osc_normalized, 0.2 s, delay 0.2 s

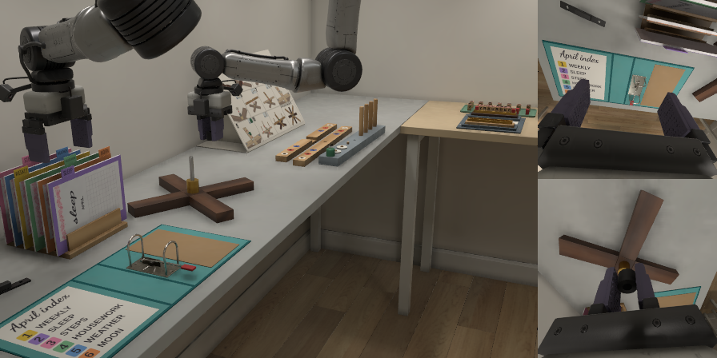R 307 -17 155, -1 0 -100, -100 1 1, 23. L 330 448 239, 0 0 -100, 0 -100 0, 94. Base. Camera -456 1215 518, 42 -85 -32, -90 -44 -2

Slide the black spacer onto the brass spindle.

[0.039, 0.107, -0.070, -0.002, -0.011, 0.014, 1.00, 0.000, 0.000, 0.000, 0.000, 0.000, 0.000, -1.00, 0.000, 0.000, 0.000]
